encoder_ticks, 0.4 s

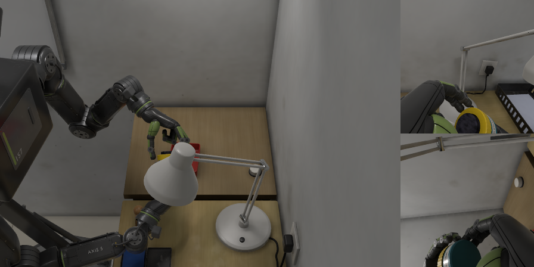R joints 14 4 -29 82 -57 45 -152, 445 99 229, -22 75 63, 79 51 -34, 50, tips 15 14 124, 24 80 125, 6 79 125, -10 43 56, -22 42 51. L joints 8 15 0 136 36 -82 53, 438 124 253, 22 -73 -65, -97 -24 -5, 65, tips 14 -6 124, 24 -87 125, 6 -87 126, -10 -41 58, -22 -41 52. Torso joints 434. Base. Camera 709 -766 1281, -14 69 -71, 98 19 0
2211,2092,1713,2978,1396,2560,319,50,15,14,124,24,80,125,6,79,125,-10,43,56,-22,42,51,2144,2219,2047,3599,2452,1115,2650,65,14,-6,124,24,-87,125,6,-87,126,-10,-41,58,-22,-41,52,434,0,0,2048

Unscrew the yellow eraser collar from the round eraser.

2344,2195,1588,2959,1410,2623,671,36,17,40,119,22,66,123,7,68,123,-10,43,56,-21,41,51,2094,2395,2031,3477,2847,1465,2120,68,15,-5,124,24,-89,125,6,-89,125,-10,-40,63,-22,-40,57,434,0,0,2048
